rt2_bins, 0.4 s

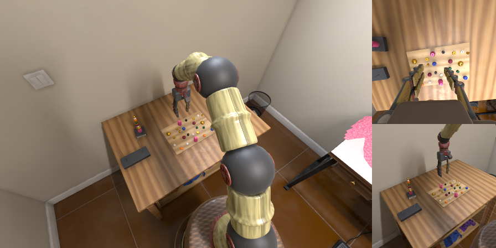R 711 81 184, -2 0 -100, 28 -96 -1, 59. Base. Camera 52 180 977, 57 -11 -81, -18 -98 0

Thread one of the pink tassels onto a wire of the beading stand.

0 145 135 70 128 128 146 172 128 128 128
